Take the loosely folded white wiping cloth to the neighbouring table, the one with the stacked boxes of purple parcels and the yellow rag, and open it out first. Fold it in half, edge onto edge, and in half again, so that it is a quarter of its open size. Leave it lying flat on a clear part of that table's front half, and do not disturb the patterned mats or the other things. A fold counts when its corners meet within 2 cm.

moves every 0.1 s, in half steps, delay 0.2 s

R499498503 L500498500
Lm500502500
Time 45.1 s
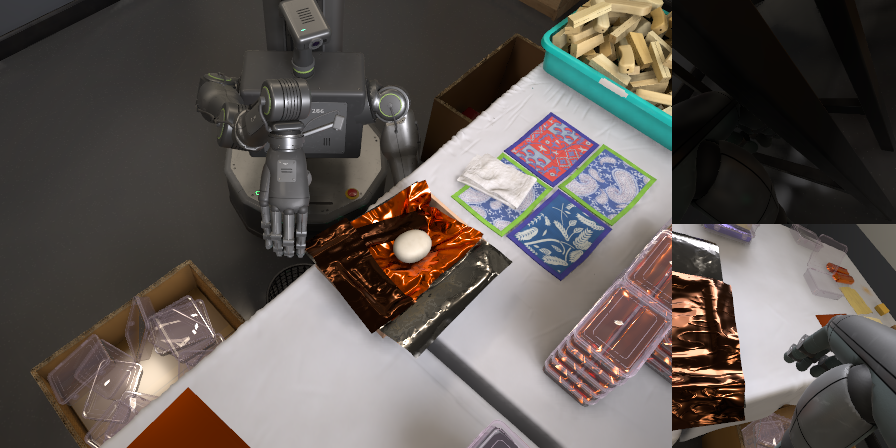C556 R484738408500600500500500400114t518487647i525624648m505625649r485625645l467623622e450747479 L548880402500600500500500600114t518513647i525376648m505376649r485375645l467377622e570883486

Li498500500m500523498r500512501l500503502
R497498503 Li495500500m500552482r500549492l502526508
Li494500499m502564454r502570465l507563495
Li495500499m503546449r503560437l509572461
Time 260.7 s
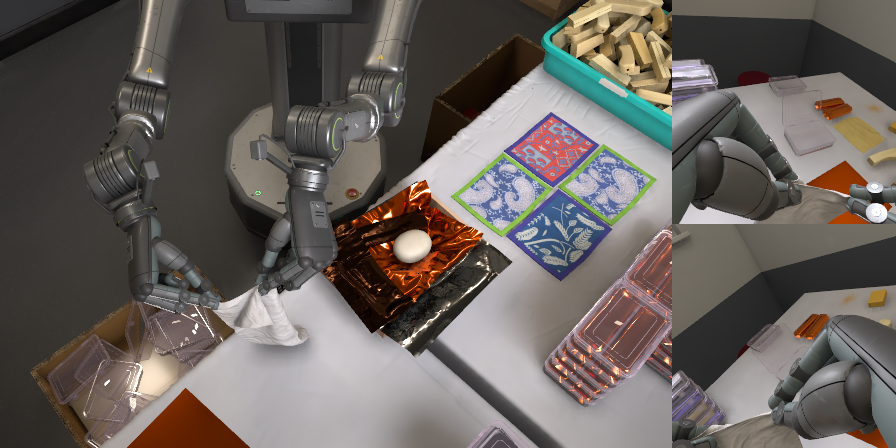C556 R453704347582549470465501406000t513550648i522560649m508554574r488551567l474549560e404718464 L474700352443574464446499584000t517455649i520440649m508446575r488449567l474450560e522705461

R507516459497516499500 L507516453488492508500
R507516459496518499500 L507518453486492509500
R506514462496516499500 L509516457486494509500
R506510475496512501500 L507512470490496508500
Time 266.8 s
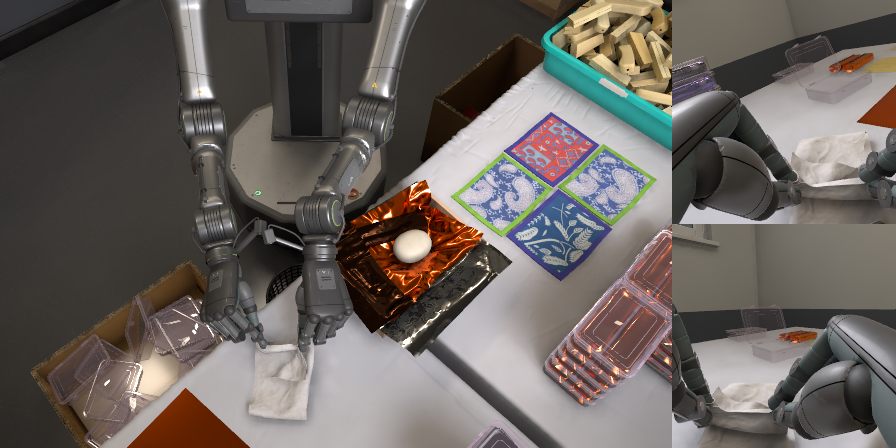C556 R467761355553563443470451418000t512551648i522559649m508554574r488551567l474549560e426756488 L488761353479587456469537588000t517455649i520440649m508446575r488449567l474450560e522741479

R502518525493496511500 L499518523501508483500
R502512518 L499512517501506489500
L501504510
hold
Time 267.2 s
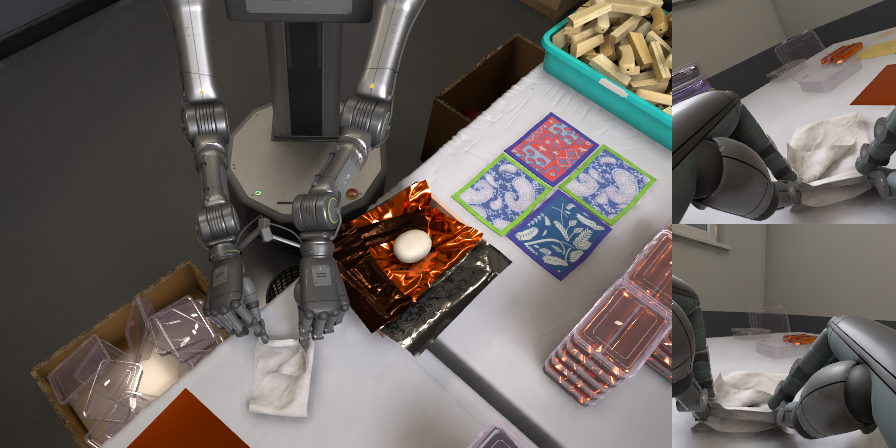C556 R467765359550564441476445420000t512551648i522559649m508554574r488551567l474549560e426760493 L488765357487590458477539589000t517455649i520440649m508446575r488449567l474450560e520745483

hold
L503498501
R501498496 L501498497
R499498492 L500498494499500498500
R499498490 L499500490
R497500492 L499500490
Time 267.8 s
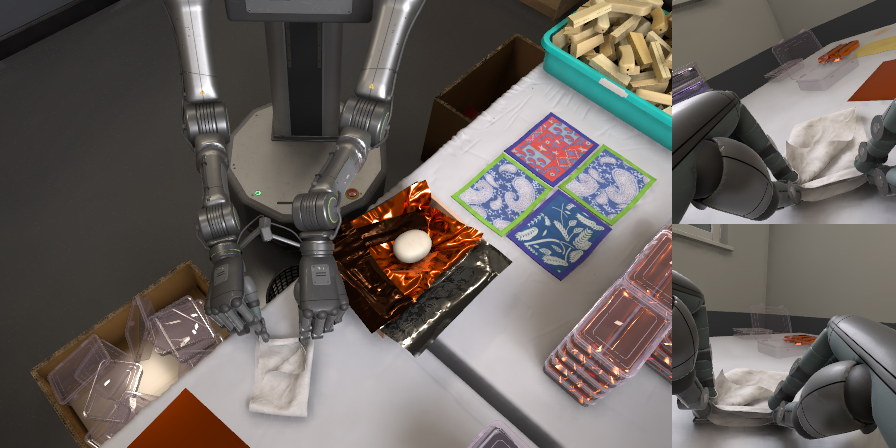C556 R467766359550564441477445420000t512551648i522559649m508554574r488551567l474549560e426761494 L488765358487590458478539590000t517455649i520440649m508446575r488449567l474450560e520746483

R499500496 L500500494
L501498497498502501500
hold
hold
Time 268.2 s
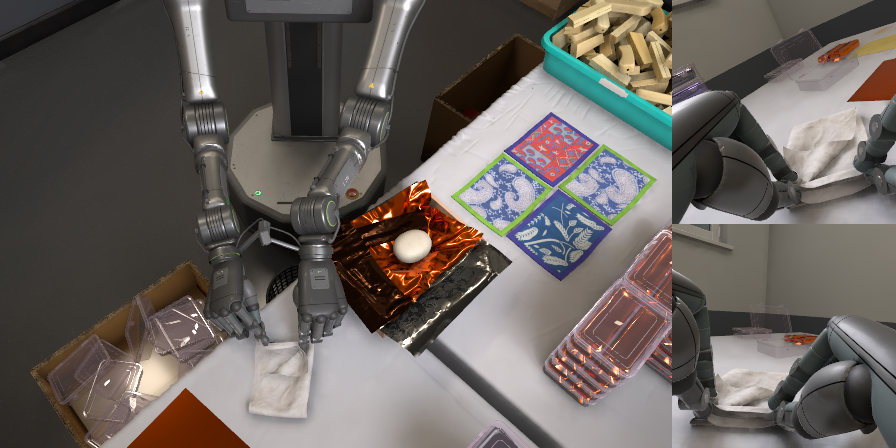C556 R467766358550564442477445420000t512551648i522559649m508554574r488551567l474549560e426759492 L488766356488590458478539590000t517455649i520440649m508446575r488449567l474450560e520744481

hold
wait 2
Rt507513496i500487495m500500501r500500501l500500501 Lt502483494i502514495m500501501r500501501l500500501
Rt506504498i499496498m500499506r500497503l501498503 Lt502492496i501504498m500502505r500500503l500500503
Rt506493500i498511502m500498512r500499506l501498506 Lt502501498i499490501m500499508r500504507l501502508
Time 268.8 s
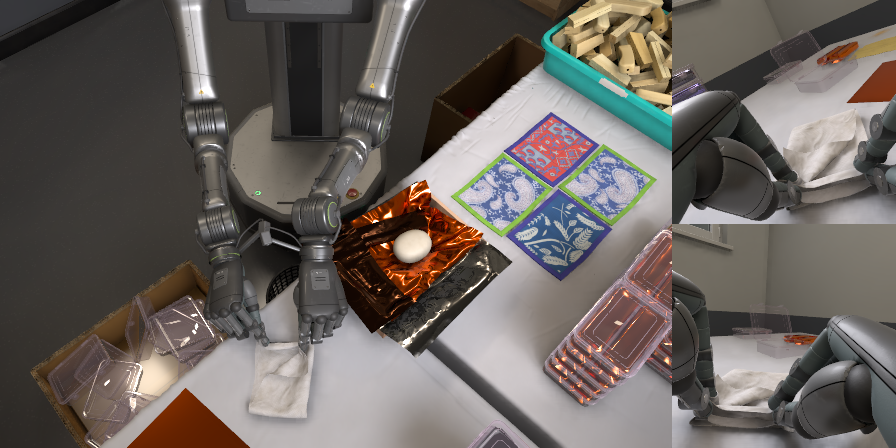C556 R467766358550564441477445420000t512551648i522559649m508554575r488551567l474549560e426759492 L488766355487590457479540589000t517455649i520440649m508446575r488449567l474450560e520744481

Rt506490500i497514501m500500509r500498507l501498509 Lt501504499i498487501m500501511r500502506l501503508
Rt508490500i496518501m500500507 Lt501503499i498484500m500501509l501502506
Ri498510498m500500504r500500502 Li499491498r500500502l501501503
Rt501498500i500503499m500500502r500500502 Li499497499r500500502l500500502
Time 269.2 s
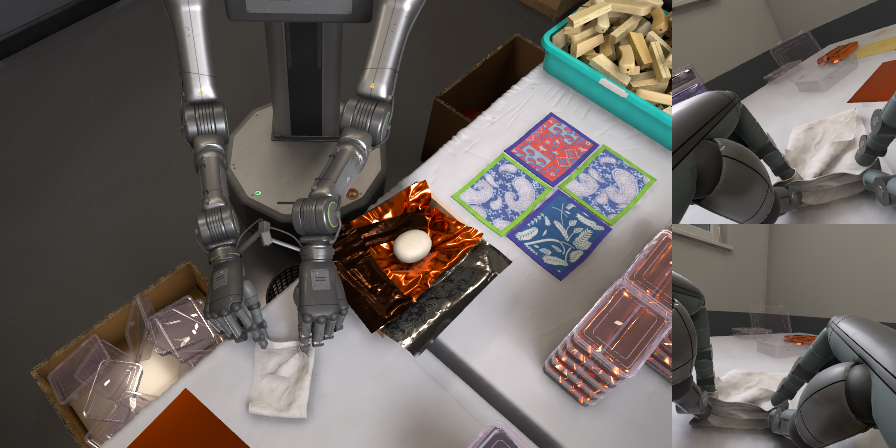C556 R467766357550564441477445420000t517543648i520567651m508553585r488549574l474547568e426759492 L488766355487590457479539589000t518458648i519433650m508448585r488452573l474453568e520744481

Ri500499500m500499501r500500502 Lr500500502
Rr500500502 Lt500495499i500502500m500500499r500500503
Rt499501500r500500502 Lt501490498i501506498m500500497r500501500l501500498
Ri500499500 Lt501486496i502511496m500500496r500500497l501499497
Rr500499502 Lm500500496
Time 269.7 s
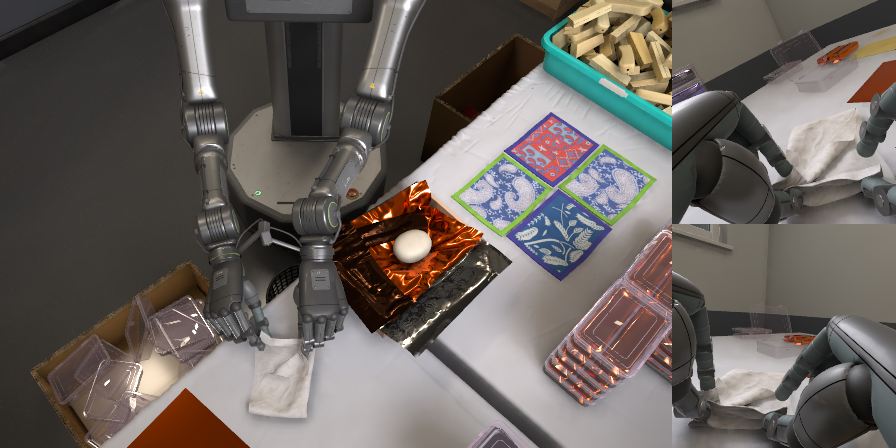C556 R467766358550564441477445420005t518539648i518573649m508552588r488549577l474547570e426759492 L488766355487590457479540589004t518460648i518428649m508448588r488452576l474453571e520744481

Rl500500501 Lm500500496r500500497l501499497
Li500504499m500500496r500500497l501499497
Rt500501500i500498500 Lm500500496r500500497
Rt500504500i500495500 Li501505498m500500496r500499497l500500497
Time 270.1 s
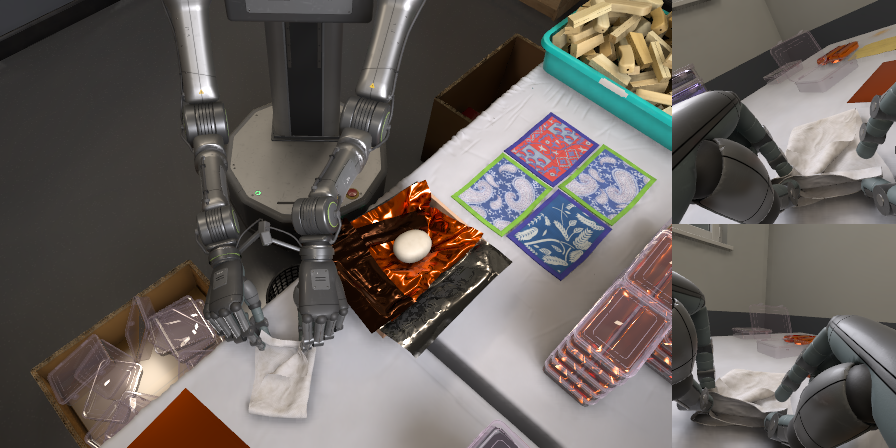C556 R467766358550564441477445420004t518540648i519572649m508552588r488548579l474547571e426759492 L488766356487590457479540589000t519451646i520434647m508448583r488452573l475452567e520744481

Rt500504500 Lt501494498i501506498m500500496r500499497l500500497
Rt500504500i501495500 Lm500500496r500499497
Rt500504500i501495500 Lr499499497l500499497
Rt500504500i501495500 Lm500499498
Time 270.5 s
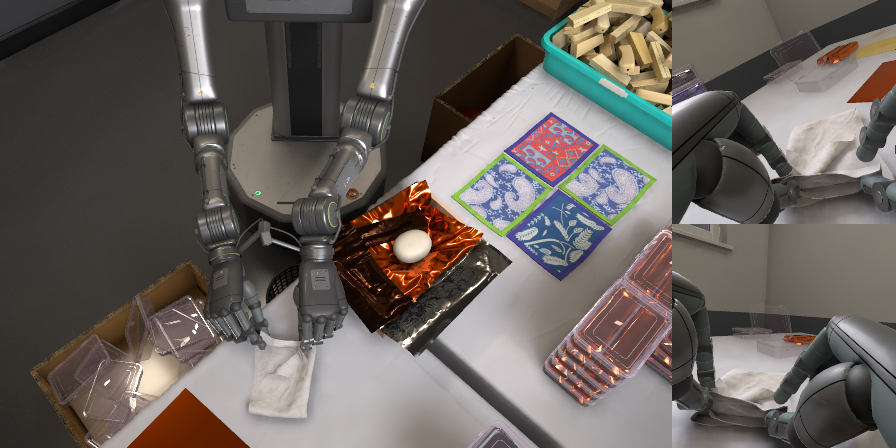C556 R467766358550564441477445420000t518543648i519568649m508552588r488548579l474547571e426759492 L488766355487590457479540589000t519451646i520434647m508448579r489451570l475452564e520744481

Rt500504500i501494499 Lm500499498r499498499
Rt500504500i501494499 Lr500498499
Rt500505500 Lm500499499
Rt500506499
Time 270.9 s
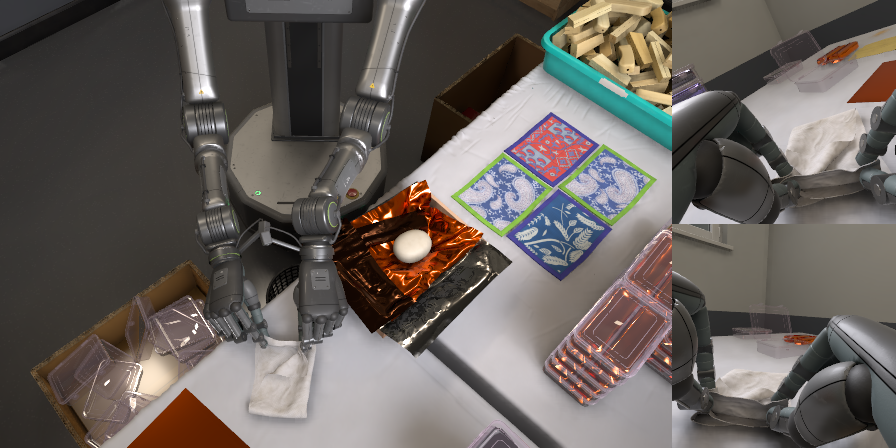C556 R467766358550564441477445420000t518546648i520563650m508552588r488548579l474547571e426759492 L488766356487590457479540589000t519452646i520434647m508447575r488450567l474451561e520744481

Rt500504499i500497499
Rt501509497i501491497m500500499r500500499l501500499
Rt501514495i502486495m500500496r500500496l501500497
Rt502519494i503483494
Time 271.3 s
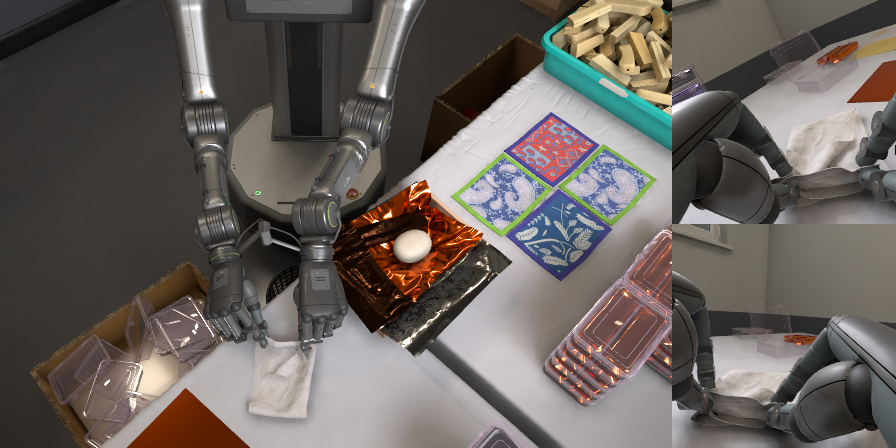C556 R467766358550564441477445420000t518546649i520563650m508552588r488548579l474547571e426759492 L488766356487590457479540589000t519452646i520434647m508446574r488449567l474451561e520744481

Rt501519494m500500496r500500496l501500497
Rt501520494m500500496r500500496l501501497
Rm500500496
Rm500500496r500500497l500500497
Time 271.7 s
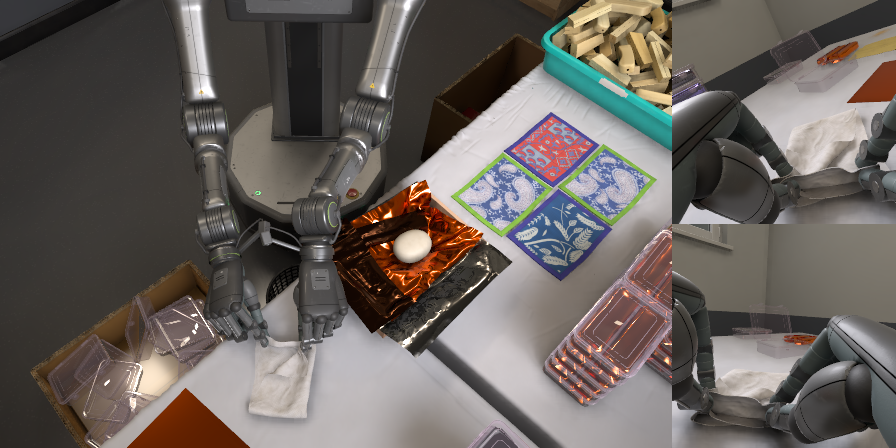C556 R467766358550564441477445420000t518546649i521561649m508552584r488548575l475547568e426759492 L488766355487590457479540589000t519452646i520434647m508446574r488449567l474451561e520744481

Rm500500496r500501497l500500497
Rm500500496r500501497
Rr500501497l500501497
Rm500501498
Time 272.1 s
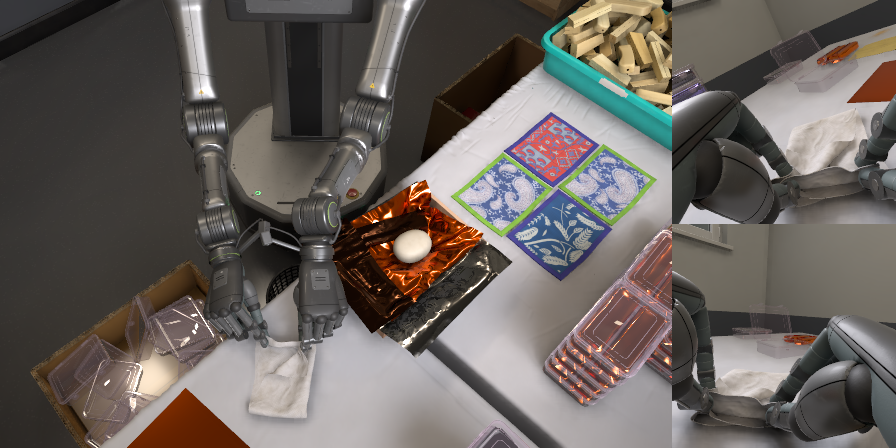C556 R467766358550564441477445420000t518547649i521562650m508552578r489548571l475548564e426759492 L488766355487590457479540589000t519452646i520434647m508446574r488449567l474451561e520744481

Rm500501498r499501498
R501496502m500502498l500501499 L501496504
R501492504r499502499 L500494506
R502490506497500499500l500501499 L501490508
R501488508r500502499 L501488508
R501488508 L500486506
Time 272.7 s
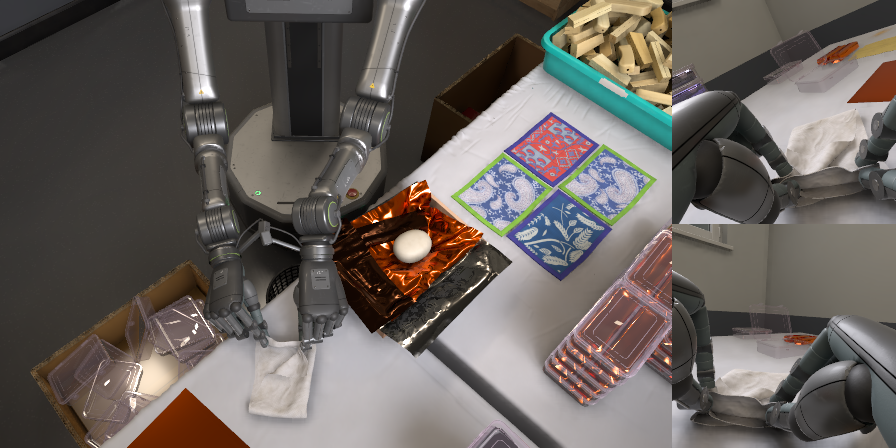C556 R467766358550564441477445420000t518547649i521562650m508554574r488549567l474549561e426759492 L488765356487590457479539589000t519452646i520434647m508446574r488449567l474451561e520744482

R500486506 L499486504
R501484504 L501484504498498501500
R501482502 L501480502
R501482502498500501500 L501482502497500499500
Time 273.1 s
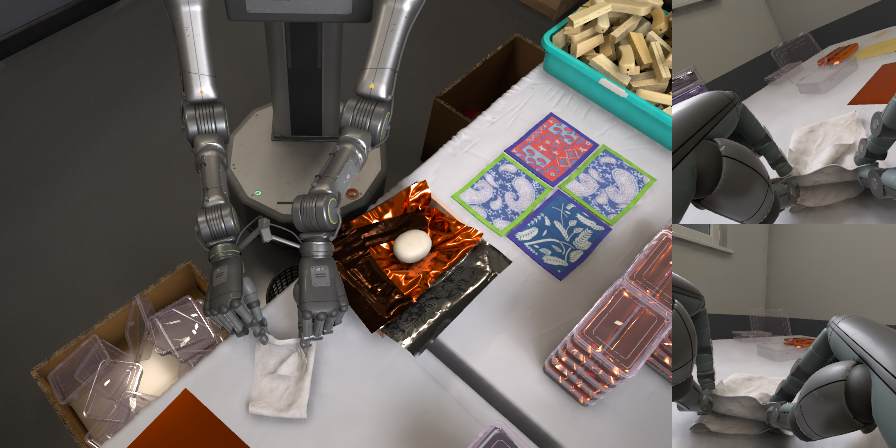C556 R467764358550563441476444421000t518547649i521562650m508554574r488551567l474550560e426760493 L488764356487590457479540589000t519452646i520434647m508446574r488449567l474451561e520744482

hold
hold
L501496502500500500500
hold
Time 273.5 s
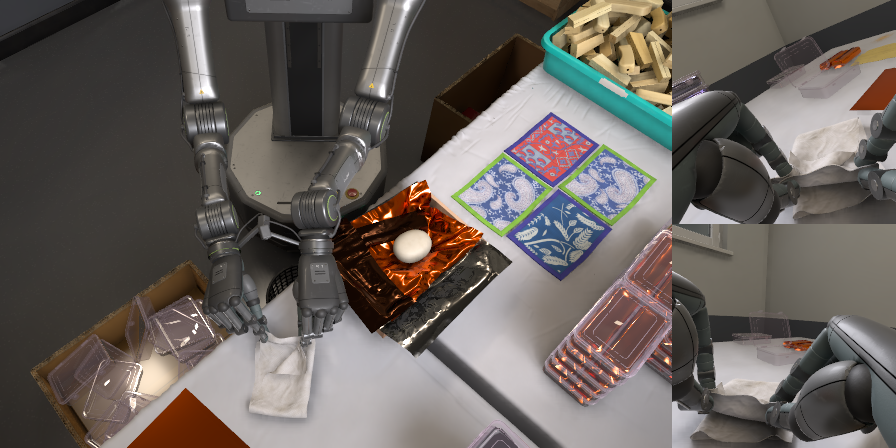C556 R467762358550563440476444421000t518547649i521562650m508554574r488551567l474550560e426760493 L488761356488589456479541589000t519452646i520434647m508446574r488449567l474451561e520744482

hold
R499486485503500495500 L502488489499496511500
R498476469504502488500 L502478474498492520500
R494466456509502482500 L504470461497490528500
R494466456510504480500 L502468457498490530500
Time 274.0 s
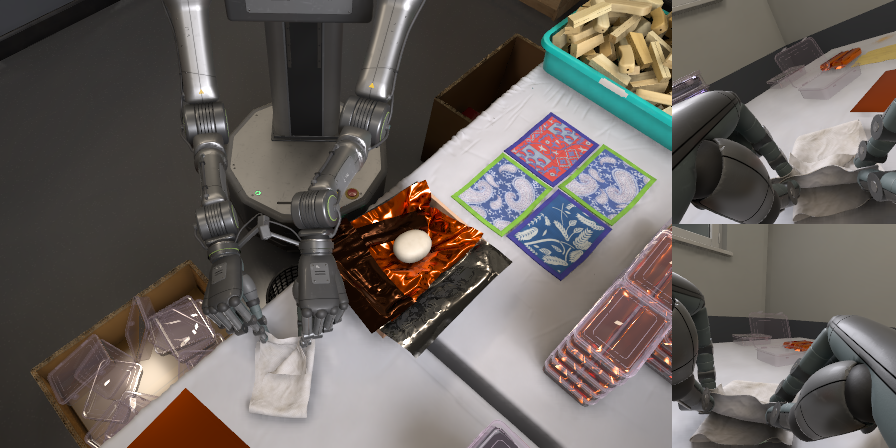C556 R467761356551562441475445420000t518547649i521562650m508554574r488551567l474550560e426758491 L488760355485588456476540588000t519452646i520434647m508446574r488449567l474451561e521743480

R492466458512504479500 L502464457498490532500
R493464460512506479500 L503464459498490532500
R492462458510506480500 L502462461496490533500
R494460458510506480500 L502462461496490533500
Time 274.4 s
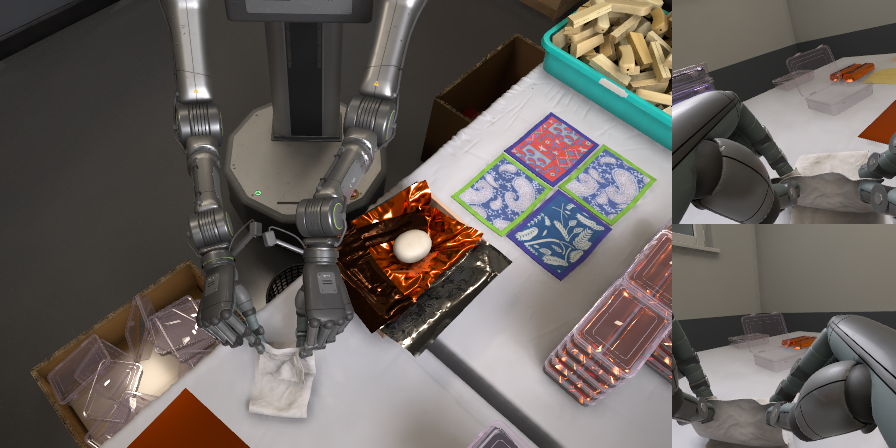C556 R466756349557560444467453418000t518547649i521561650m508554574r488551567l474550560e424750483 L487755347472584454464535586000t519452646i520434647m508446574r488449567l474451561e523736475

R494458458511506482500 L502460461496490531500
R493456460511506482500 L502458461498490530500
R493456460511508484500 L502458461498490530500
R493456460511508484500 L502456461496492531500
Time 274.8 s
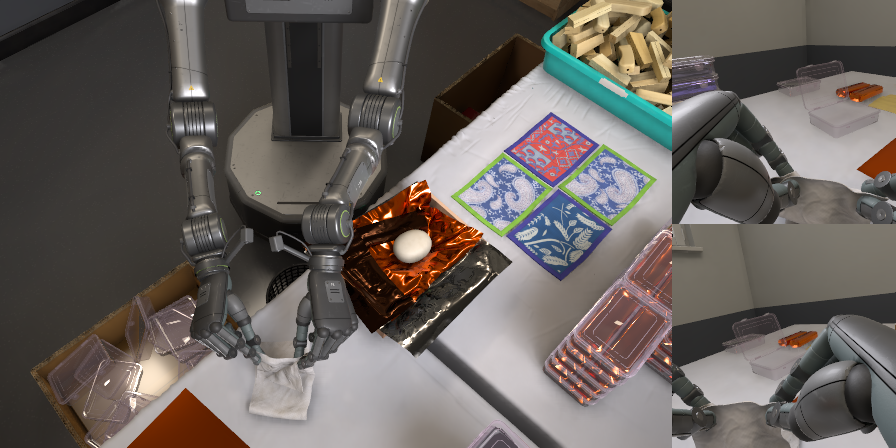C556 R465749342562556445460463416000t518547649i521561650m508554574r488551567l474550560e423742476 L487749340460577450454530583000t519452646i520434647m508446574r488449567l474451561e525728470

R495454460511508484500 L502456463494492532500
R495456461509508484500 L501460466495494529500
R495466474507506489500 L501470478496494520500
R497480486504504494500
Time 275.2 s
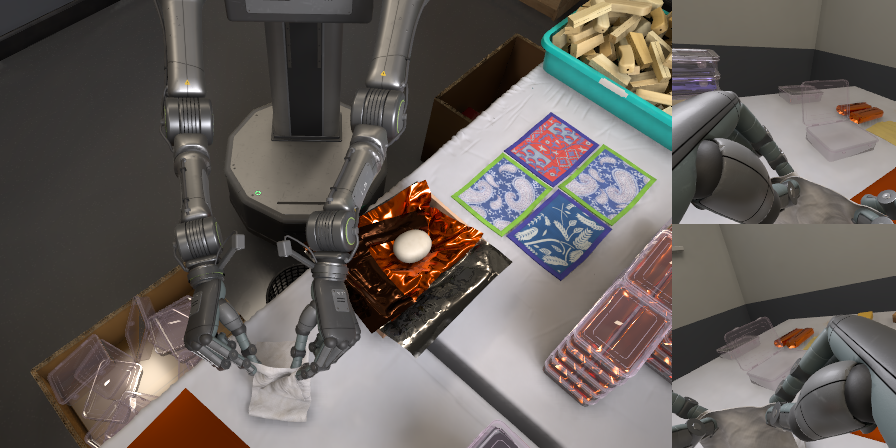C556 R464743336565554446454471416000t518547649i521561650m508554574r488551567l474550560e423734471 L486743334451569447446524581000t519452646i520434647m508446574r488449567l474451561e525722466

hold
L501494504
hold
hold
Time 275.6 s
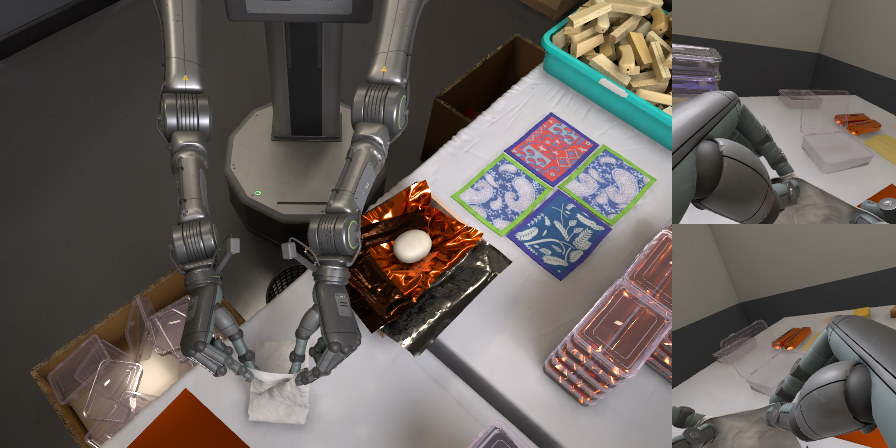C556 R464740332566553446451475416000t518547649i521561650m508554574r488551567l474550560e424727467 L486740331448565445443521580000t519452646i520434647m508446574r488449567l474451561e525717464

hold
hold
hold
L501498508
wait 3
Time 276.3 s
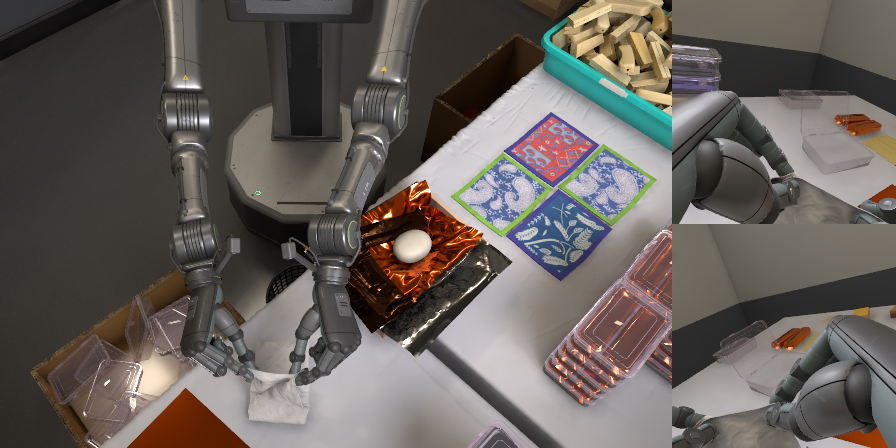C556 R464740332565553446451475416000t518547649i521561650m508554574r488551567l474550560e424727467 L486740331448565445443521579000t519452646i520434647m508446574r488449567l474451561e525717464

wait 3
R503508514496498506500 L501506516499502492500
R503520522493496511500 L503518527502504482500
R505532532490494514500 L502528537504506473500
R506536536491494516500 L501534540503508472500
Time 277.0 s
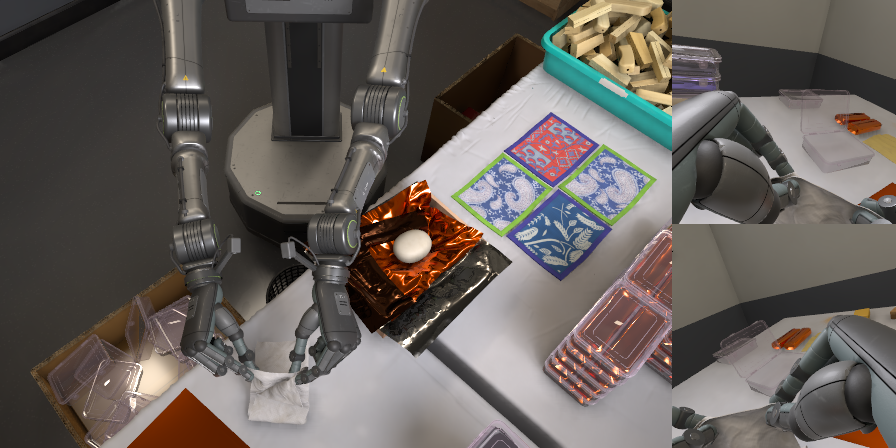C556 R464741333565554446452474416000t518547649i521561650m508554574r488551567l474550560e424727468 L486741332449566446444522580000t519452646i520434647m508446574r488449567l474451561e525717465

R507540540491494516500 L501536540505508471500
R507540540491494516500 L498538539505508471500
R506538538491494516500 L500534536505508471500
R506536536491494516500 L500534536504508473500
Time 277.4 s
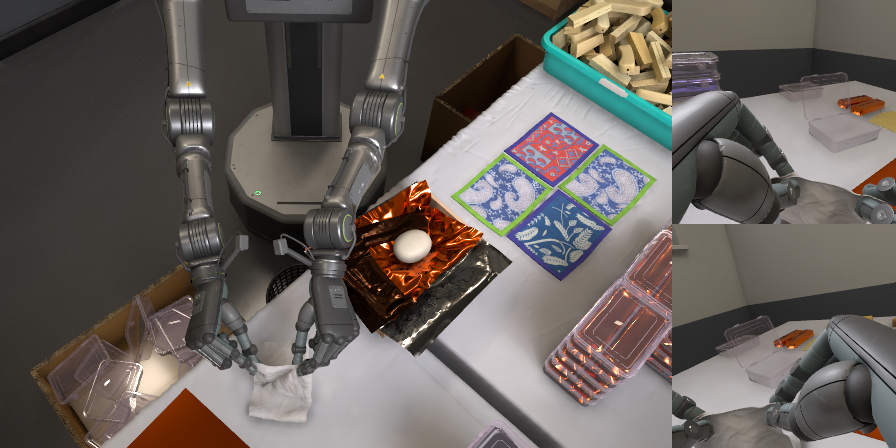C556 R465748338562556445457465416000t518547649i521561650m508554574r488551567l474550560e424736472 L487747338458575449451528582000t519452646i520434647m508446574r488449567l474451561e525725468

R507534533491494516500 L499532534504508473500
R506532532489494516500 L499530534504508475500
R506528530489496516500 L498526530502510476500
R505528528489496516500 L499526530502508476500
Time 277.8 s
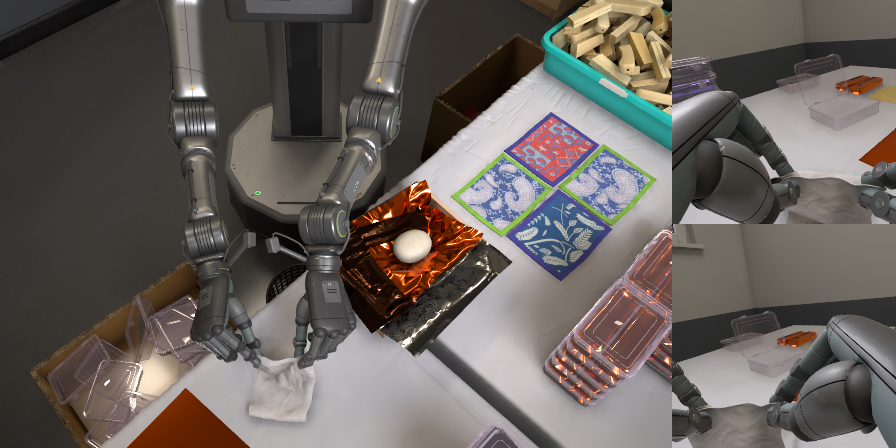C556 R465755344558559444465456418000t518547649i521561650m508554574r488551567l474550560e424745479 L487754344469583453461534586000t519452646i520434647m508446574r488449567l474451561e523732472

R507526527491496516500 L499526530502508476500
R507528527491496516500 L499524530503508478500
R505526528490498514500 L499526530503508478500
R505526526492498513500 L499522528504508480500
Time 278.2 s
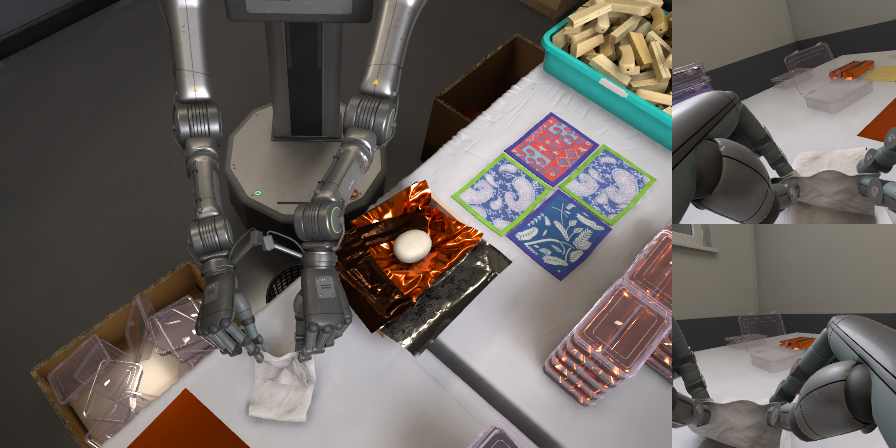C556 R466759347554561442470449419000t518547649i521561650m508554574r488551567l474550560e424749482 L487758348477587455468537587000t519452646i520434647m508446574r488449567l474451561e522735475

L501516521
R504508511497498505500
hold
R501498504
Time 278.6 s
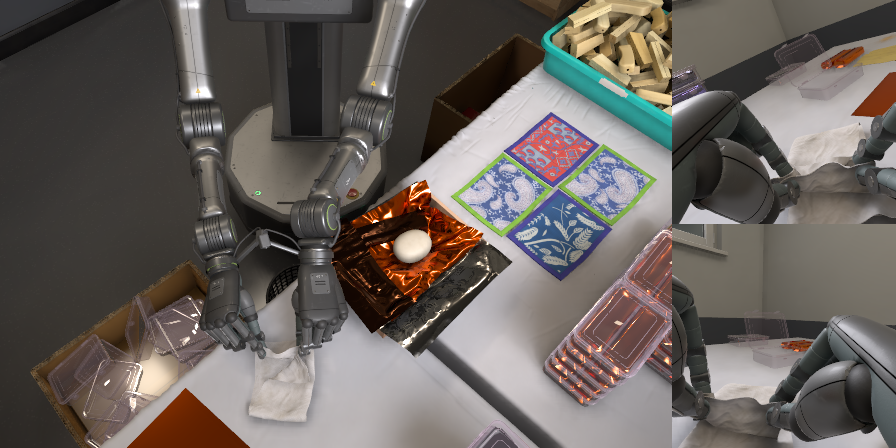C556 R466763351550562440474444421000t518547649i521561650m508554574r488551567l474550560e425754486 L487762352485589458476538589000t519452646i520434647m508446574r488449567l474451561e521739478

hold
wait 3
L500496500
L500498500499500498500
hold
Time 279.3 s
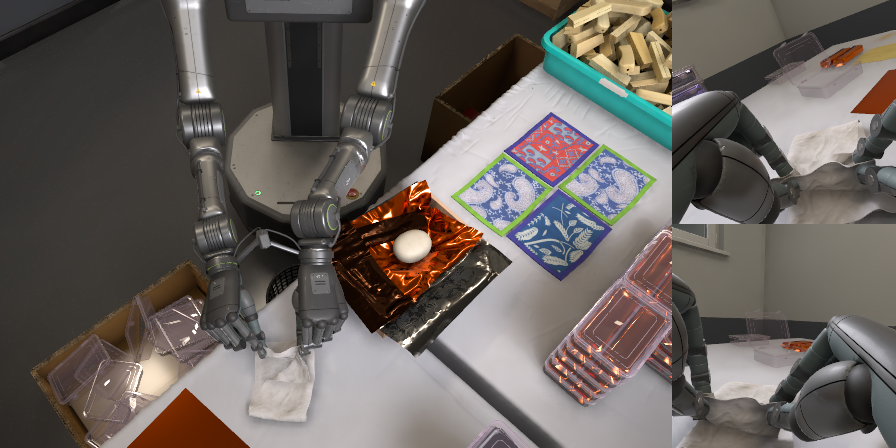C556 R466764351551562440475444421000t518547649i521561650m508554574r488551567l474550560e425754486 L487762352485589458476538589000t519452646i520434647m508446574r488449567l474451561e521739478

L501498502
hold
hold
R502498506496496506500 L499498504
R503500508493494511500 L500498506
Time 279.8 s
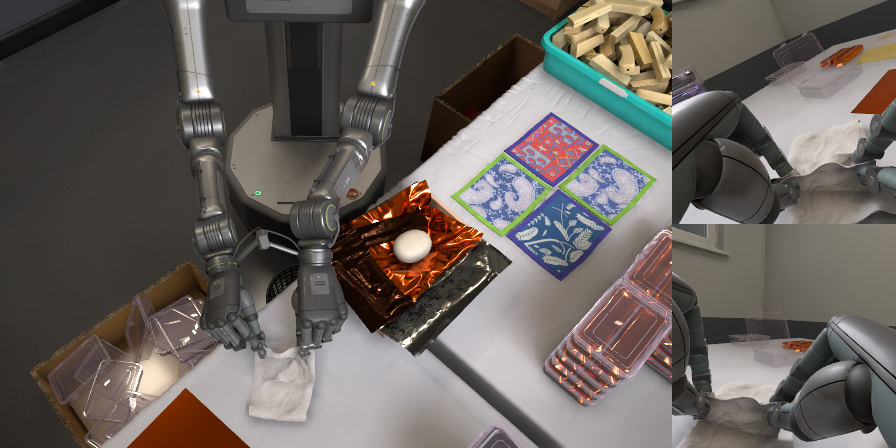C556 R466764351551562440475444421000t518547649i521561650m508554574r488551567l474550560e425754486 L487762352486590458476538589000t519452646i520434647m508446574r488449567l474451561e520739478

R500504513491492516500 L501498508
R499504517491490516500 L501500508
R498506520492490515500 L501500508
R500508519494490513500 L501502508
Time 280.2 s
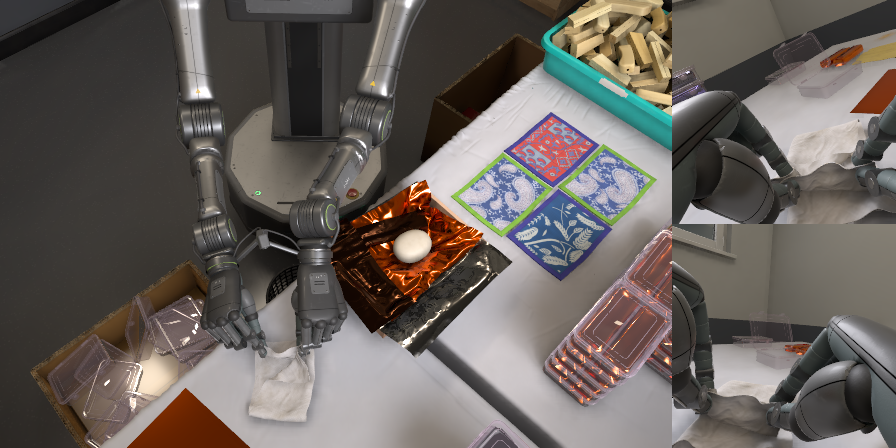C556 R466764352549562439481439423000t518547649i521561650m508554574r488551567l474550560e425755488 L487763352486590458476538589000t519452646i520434647m508446574r488449567l474451561e520740478

R500506513495492510500
R499502504495492510500
R499498496496492508500 L501500502
R499496492496492508500
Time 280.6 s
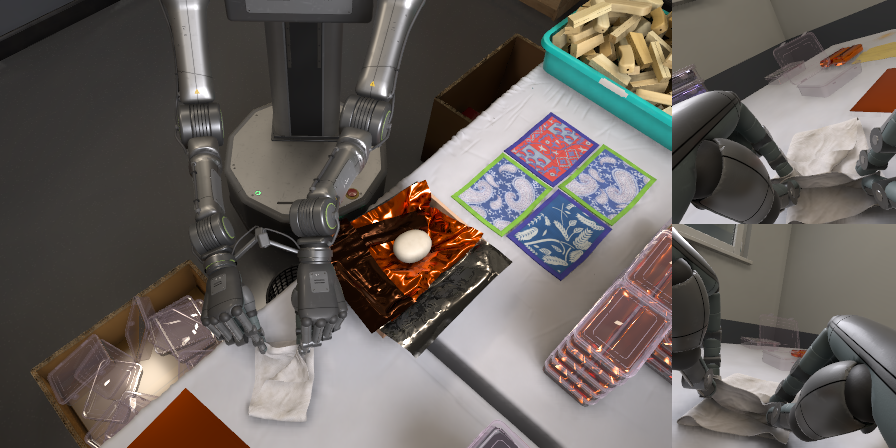C556 R466766354548564439489436424000t518547649i521561650m508554574r488551567l474550560e424757489 L487763353486590458476538589000t519452646i520434647m508446574r488449567l474451561e520740479

R499496490497494505500
R501496489499496504500 L500498500
R501496489499496504500
R501496491 L502498499
